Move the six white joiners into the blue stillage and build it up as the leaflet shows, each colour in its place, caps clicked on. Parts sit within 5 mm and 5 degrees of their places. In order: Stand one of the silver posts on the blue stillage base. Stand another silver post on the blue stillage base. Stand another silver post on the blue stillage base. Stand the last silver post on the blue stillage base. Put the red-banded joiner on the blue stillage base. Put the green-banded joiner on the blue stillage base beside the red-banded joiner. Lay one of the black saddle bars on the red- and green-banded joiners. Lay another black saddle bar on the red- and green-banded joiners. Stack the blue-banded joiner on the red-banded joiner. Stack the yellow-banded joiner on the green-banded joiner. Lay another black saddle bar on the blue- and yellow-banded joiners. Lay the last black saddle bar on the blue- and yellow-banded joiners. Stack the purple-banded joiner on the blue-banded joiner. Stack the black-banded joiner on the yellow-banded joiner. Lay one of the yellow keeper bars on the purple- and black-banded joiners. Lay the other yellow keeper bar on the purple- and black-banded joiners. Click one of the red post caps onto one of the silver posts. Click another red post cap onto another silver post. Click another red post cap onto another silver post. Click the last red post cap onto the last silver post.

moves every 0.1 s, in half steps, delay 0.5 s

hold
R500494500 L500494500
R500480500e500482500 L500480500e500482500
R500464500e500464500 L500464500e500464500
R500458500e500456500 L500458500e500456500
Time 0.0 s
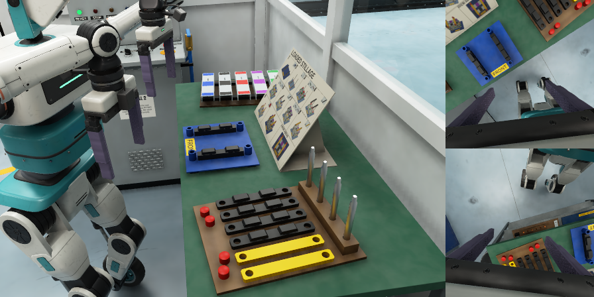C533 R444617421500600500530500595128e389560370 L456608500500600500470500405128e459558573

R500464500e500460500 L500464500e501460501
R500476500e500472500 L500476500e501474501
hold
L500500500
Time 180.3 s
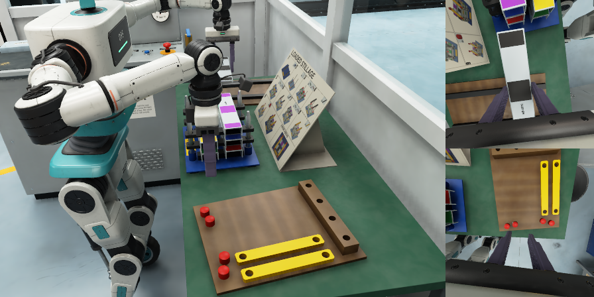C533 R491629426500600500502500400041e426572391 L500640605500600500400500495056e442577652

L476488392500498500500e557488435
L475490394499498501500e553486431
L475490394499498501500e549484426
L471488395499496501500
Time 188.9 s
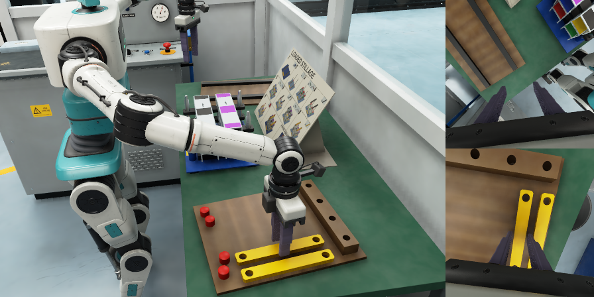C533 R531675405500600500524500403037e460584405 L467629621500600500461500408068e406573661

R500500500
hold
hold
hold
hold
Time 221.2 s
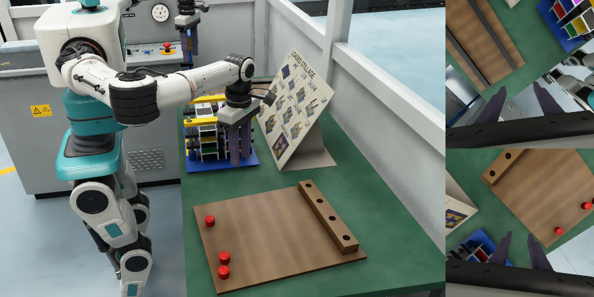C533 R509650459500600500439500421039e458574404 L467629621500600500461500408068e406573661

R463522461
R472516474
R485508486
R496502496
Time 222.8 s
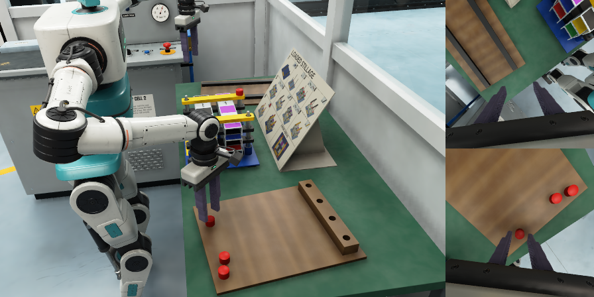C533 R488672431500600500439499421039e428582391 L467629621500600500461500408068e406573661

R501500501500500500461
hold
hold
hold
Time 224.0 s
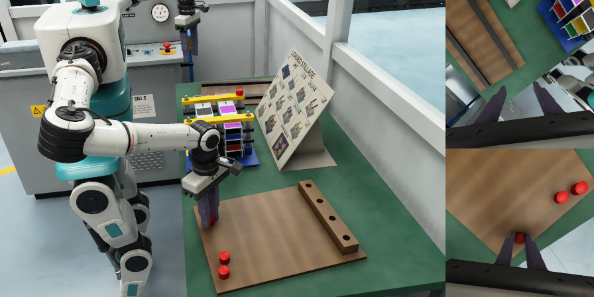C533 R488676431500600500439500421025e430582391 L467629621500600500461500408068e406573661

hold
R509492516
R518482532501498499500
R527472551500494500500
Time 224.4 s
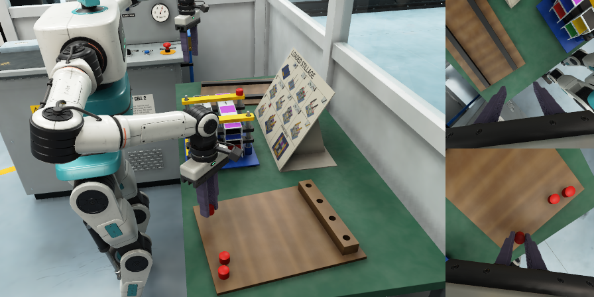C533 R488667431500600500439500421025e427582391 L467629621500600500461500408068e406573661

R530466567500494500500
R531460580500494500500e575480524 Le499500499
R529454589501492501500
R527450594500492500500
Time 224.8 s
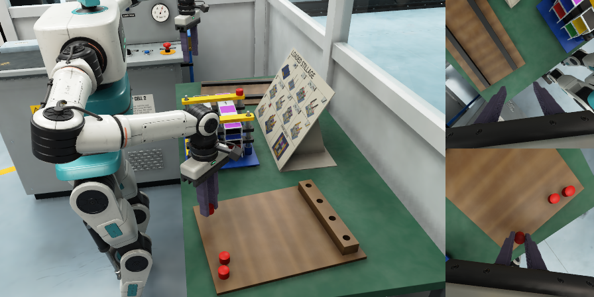C533 R488667432500600500438500421025e428582391 L467629621500600500461500408068e406573661

R520454597501492499500
R513454598501492499500
R506454599501492501500
R499454598501492501500
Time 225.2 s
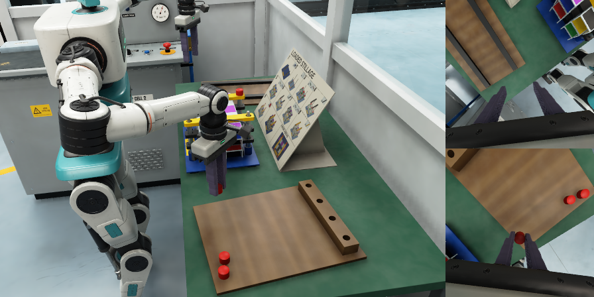C533 R494659446500600500442500419025e441580395 L467629621500600500461500408068e406573661

R494454599503492500500
R487456600503492500500e556466568
R482462600500492500500e554464575
R474472601500492500500e548470575
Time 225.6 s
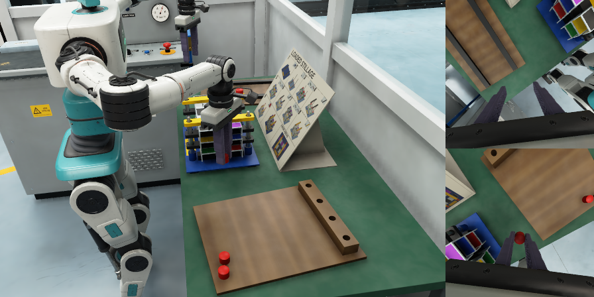C533 R499649467501600500447500415025e458574404 L467629621500600500461500408068e406573661

R467480602503492500500
R460486600503492500500
R453490598501492501500
R445492595500490500500
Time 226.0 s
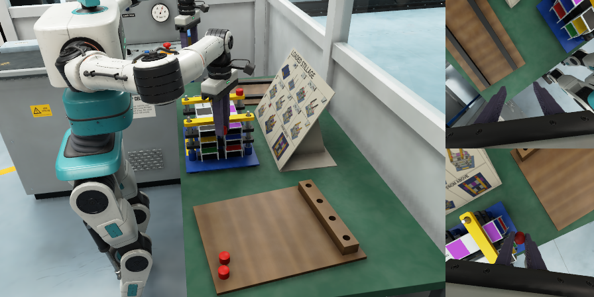C533 R498639489500600500452500412025e472567418 L467629621500600500461500408068e406573661

R440492591501490499500
R434492586503492500500
R432492580501492501500
R435492569501492501500e500478578
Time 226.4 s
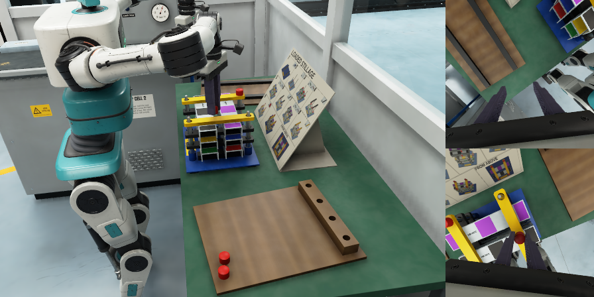C533 R491634510500600500458500409025e482561436 L467629621500600500461500408068e406573661

R442494555501494501500e496482565
R454496538
R469498525500498500500
R485498513
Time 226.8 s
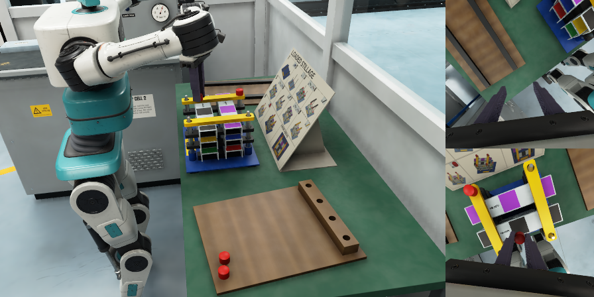C533 R478632530500600500464500407025e487558456 L467629621500600500461500408068e406573661

R496500504501498501500
hold
hold
R512504505
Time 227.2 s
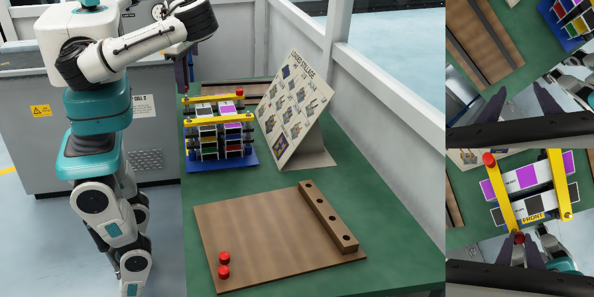C533 R465631543500600500468500405025e486555471 L467629621500600500461500408068e406572661

R524510508
R522514507
R512516505500500497500
R504516502
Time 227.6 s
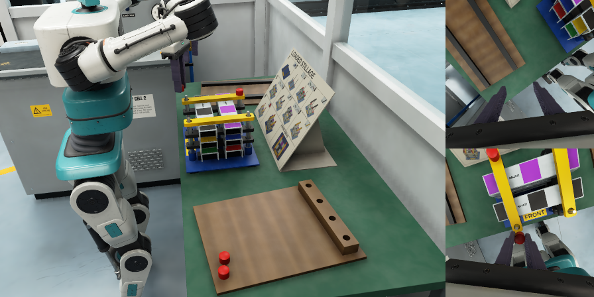C533 R463631544500600500469500405025e486555473 L467629621500600500461500408068e406573661

R500512500
R500510500
R500510500
R500512500
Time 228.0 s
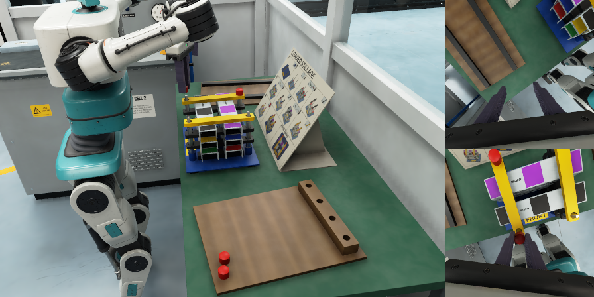C533 R467633546499600500469500405025e487556474 L467629621500600500461500408068e406573661

R500512500
R500514500
R500516500
R500516500
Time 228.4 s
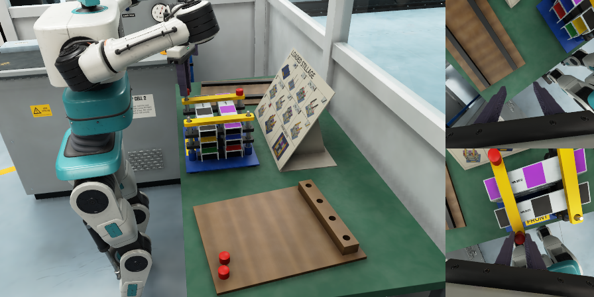C533 R467635546500600500469500405025e487557474 L467629621500600500461500408068e406573661

R500516500
R499518499
R499522499
R500522497499500501500
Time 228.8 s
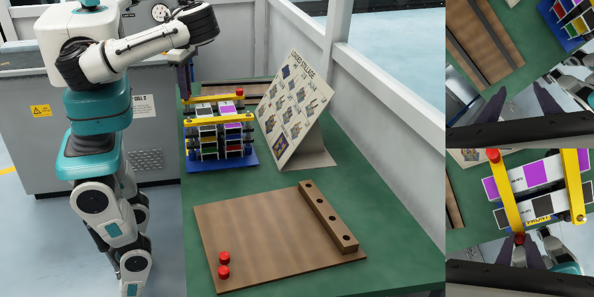C533 R467638546500600500469500405025e487559474 L467629621500600500461500408068e406573661

R500520497
R500510497
R500500497
R500498497
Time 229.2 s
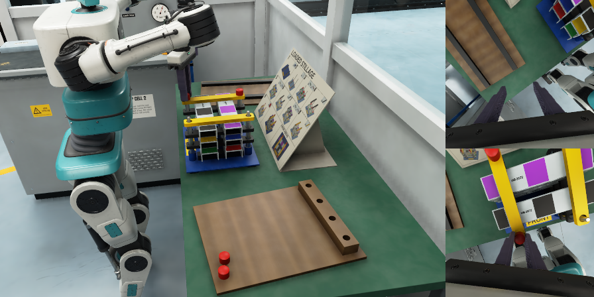C533 R467640546501600501469501405025e488559475 L467629621500600500461500408068e406572661

hold
hold
hold
R500500500500500500514
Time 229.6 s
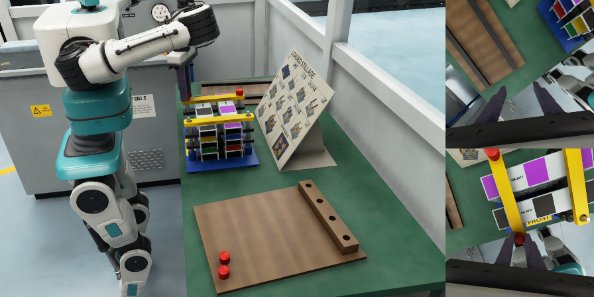C533 R467640546500600500469500405025e488560475 L467629621500600500461500408068e406573661

hold
hold
hold
R500496500
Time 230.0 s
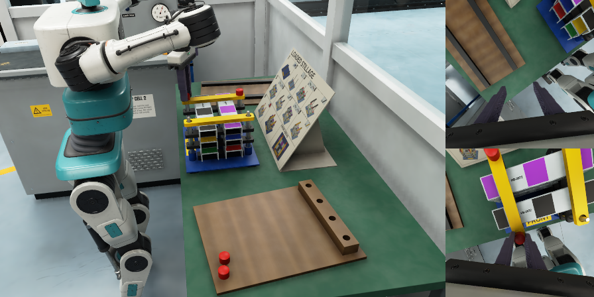C533 R467640546500600500469501405025e488560474 L467629621500600500461500408068e406573661

R500482500
R503466497
R518458484500504500500
R536460468499508501500
R555480451499512501500
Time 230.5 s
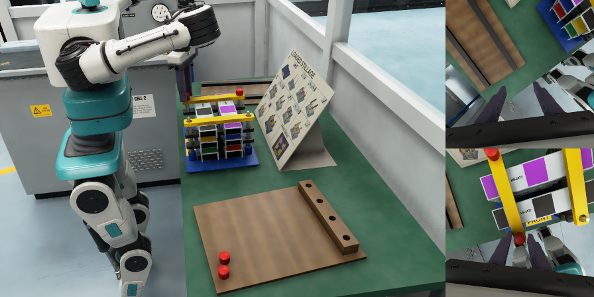C533 R467640546500600501469501405039e488560474 L467629621500600500461500408068e406573661

R567500434500514500500
R569510425500514500500
R565512420500514500500
R563510417499516499500
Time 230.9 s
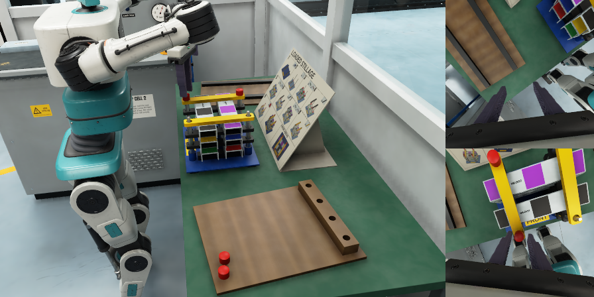C533 R468633544500600500468501405039e487557472 L467629621500600500461500408068e406573661

R560510414499516499500
R553510412499514499500
R549510411499514499500
R546512408499514501500
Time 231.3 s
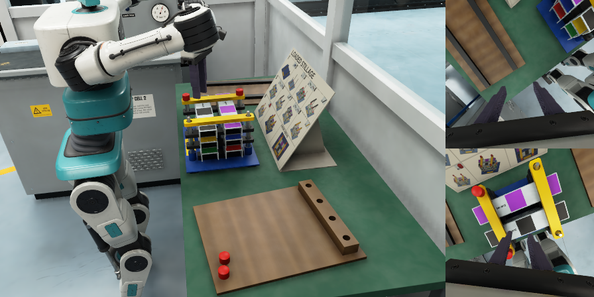C533 R482632531500600501459500409039e487558456 L467629621500600500461500408068e405573661

R542514406499514501500e464510433
R535518404499514499500
R531522405499514499500
R527528404499514499500
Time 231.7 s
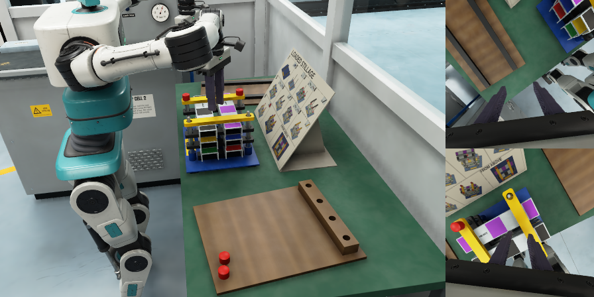C533 R495634513500600501449501414039e483562438 L467629621500600500461500408068e405573661

R523528402499514499500
R517528402500514500500
R514528402499514501500
R508528401497514500500
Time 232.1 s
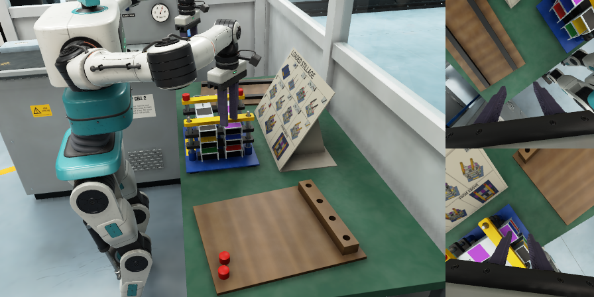C533 R504637492500600501440500420039e475565423 L467629621500600500461500408068e405573661

R503528401499514499500
R500528401500514500500
R497528401500514500500
R491530400497514500500
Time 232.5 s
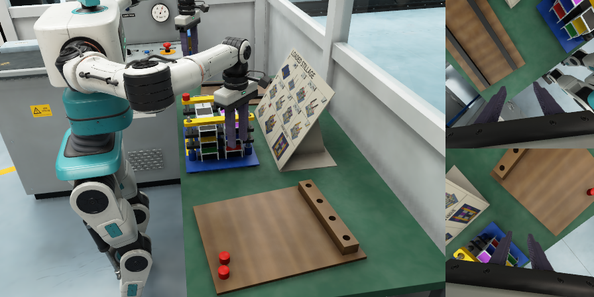C533 R509643471500600501432501427039e465571410 L467629621500600500461500408068e405573661

R487528402497512500500
R482528401500512500500
R477528402500514500500
R473528406499514499500
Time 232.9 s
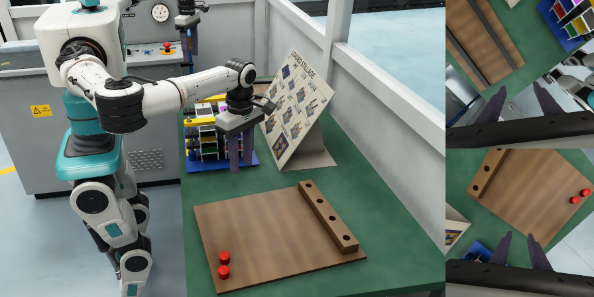C533 R510649449500600501424500435039e453576401 L467629621500600500461500408068e405573661

R470528409497514500500
R471524419499512501500
R471520432500510500500
R477516451500508500500
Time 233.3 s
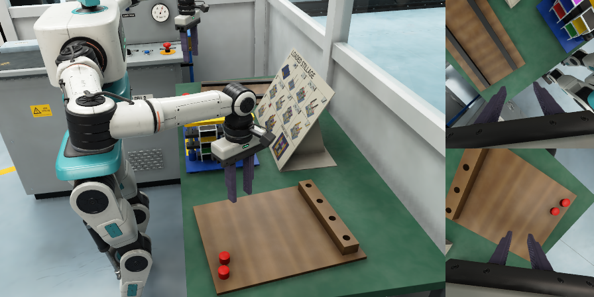C533 R508656427500600501418500442039e440579395 L467629621500600500461500408068e405573661

R485510465e480508499
R492506483e487508501
hold
R500500500499502499500
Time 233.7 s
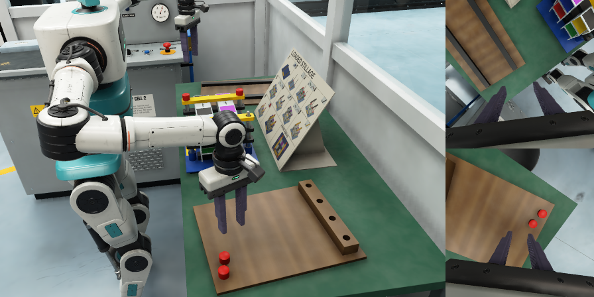C533 R501661408500600500413500451039e429581391 L467629621500600500461500408068e405573661

R500500500
R500500500500500500500
hold
R500502500
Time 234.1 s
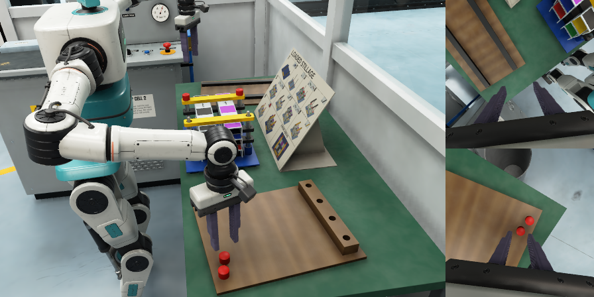C533 R498664400500600501411500454039e424583390 L467629621500600500461500408068e406573661

R499510499
R496524498
R496538498
R499544499
R500542500
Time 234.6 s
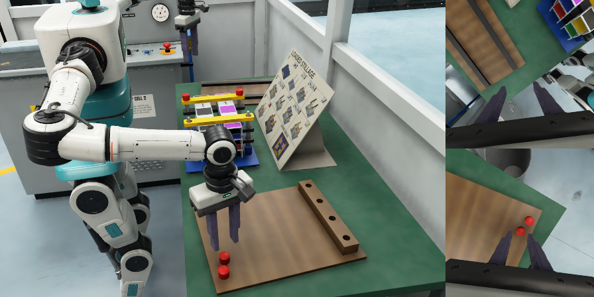C533 R498664400500600500411500455039e424583390 L467629621500600500461500408068e406573661

R501536501
R501526501
R500516500
hold
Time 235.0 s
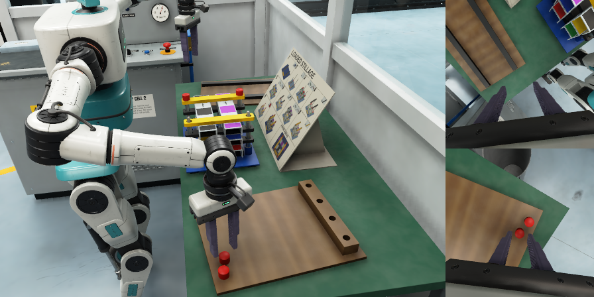C533 R497670399500600500411500455039e425583391 L467629621500600500461500408068e406573661

hold
R500500500500500500461
hold
hold
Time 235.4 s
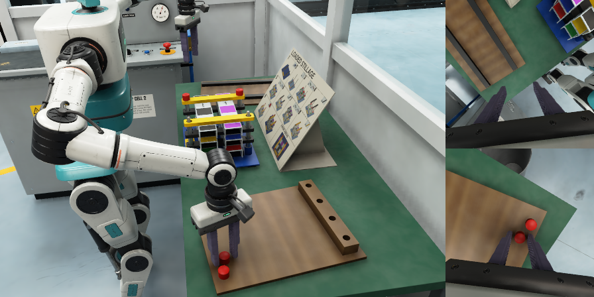C533 R497677399500600500411500455039e427583391 L467629621500600500461500408068e406573661

hold
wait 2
R501496499
R501486499
R500472500
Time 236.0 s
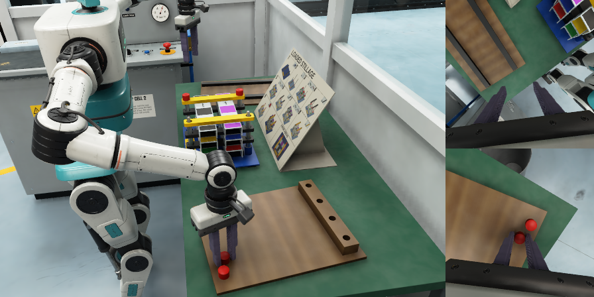C533 R497678399500600500411500455026e428583391 L467629621500600500461500408068e406573661

R499456501
R499446501
R500464500
R500488500
hold
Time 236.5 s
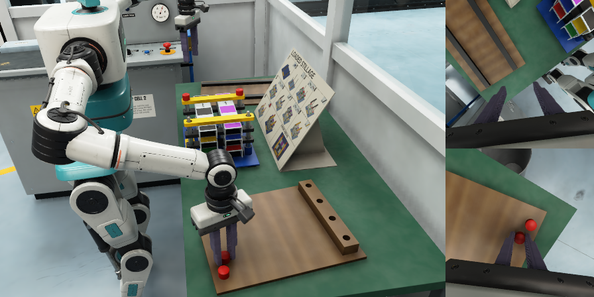C533 R497676399500600500411500455025e427583391 L467629621500600500461500408068e406573661

hold
R502494517
R506488537
R509482559
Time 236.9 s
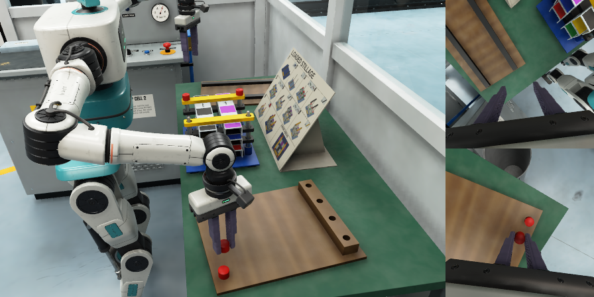C533 R497667399501600500411501455025e424583390 L467629621500600500461500408068e406573661

R511476576
R515470589
R516466596
R516466601
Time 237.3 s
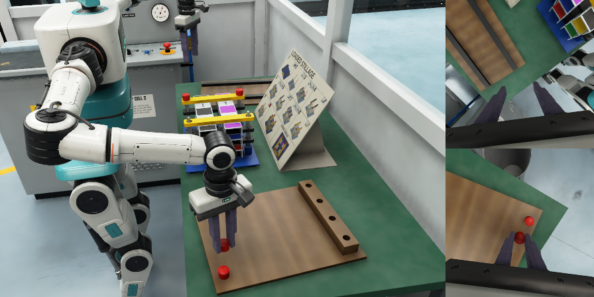C533 R497667401500600500411500455025e425582390 L467629621500600500461500408068e406573661

R516466601e559482517 Le499500499
R516466601e561476523
R517464600e565474528
R514466600
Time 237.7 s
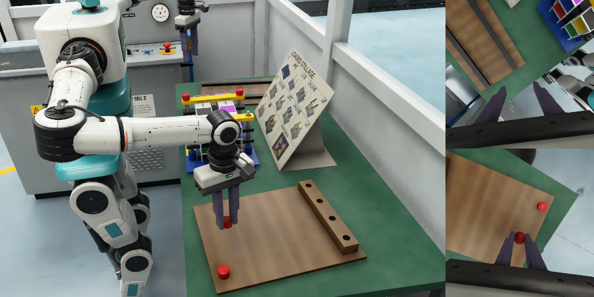C533 R500661416500600500411500455025e430582391 L467629621500600500461500408068e406573661

R516466601
R517466603
R517466603
R516466601
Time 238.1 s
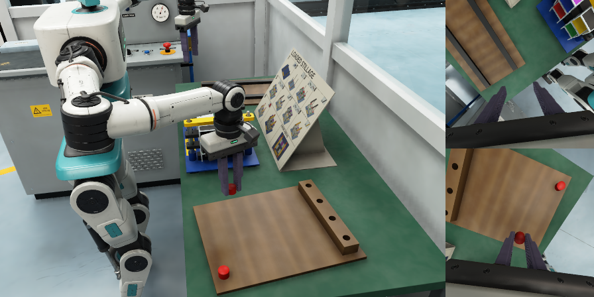C533 R503654438500600500411500455025e442578395 L467629621500600500461500408068e406573661

R516466601e563470564
R516464601
R517464600
R517466600
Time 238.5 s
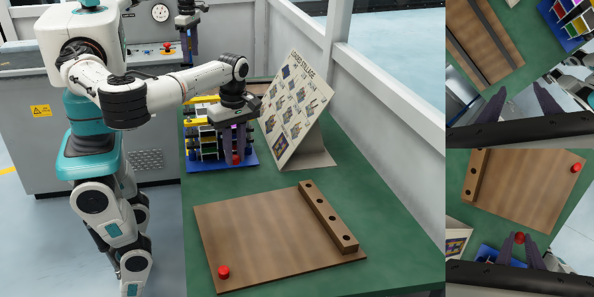C533 R507646461500600499411500455025e458573404 L467629621500600500461500408068e406573661

R516470599
R513476590
R513484577
R508490557
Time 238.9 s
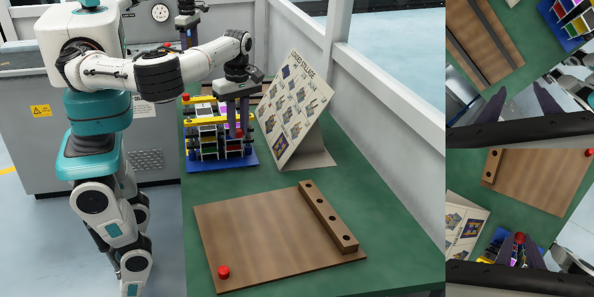C533 R510639483500600500411500455025e472567418 L467629621500600500461500408068e406573661

R506494540
R505498520
hold
hold
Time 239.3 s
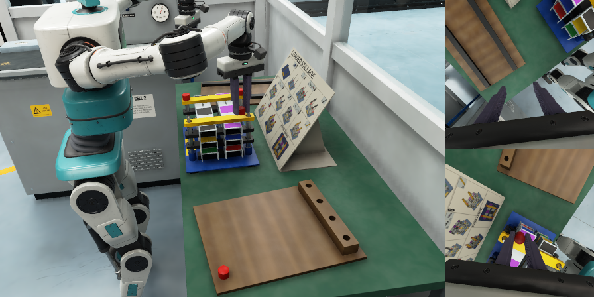C533 R513632504500600500411500455025e482563436 L467629621500600500461500408068e406573661

hold
R513504496
R525510491
R522516491
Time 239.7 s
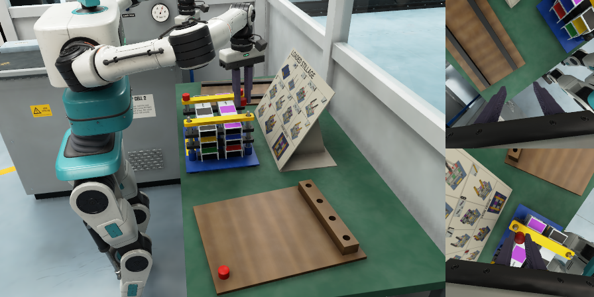C533 R515631513500600500411500455025e485562444 L467629621500600500461500408068e406573661

R513516496
R504514499
R500512500e500498500
R500512500
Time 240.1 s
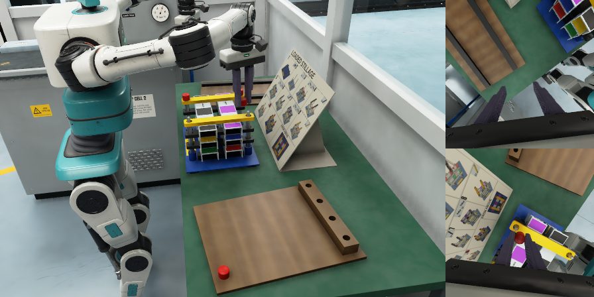C533 R516631513500600500411500455025e485562444 L467629621500600500461500408068e406573661

R500510500
R500512500
R500512500
R500514500
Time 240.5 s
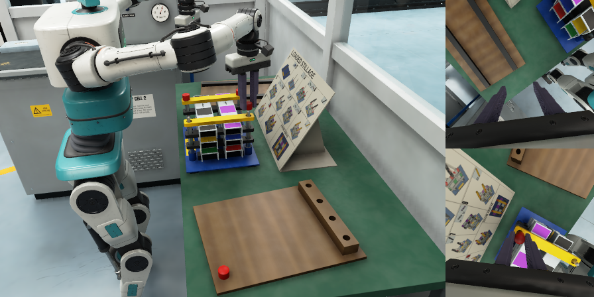C533 R519634512500600500411500455025e486564445 L467629621500600500461500408068e406573661

R500516500
R500516500
R500516500
R500518500
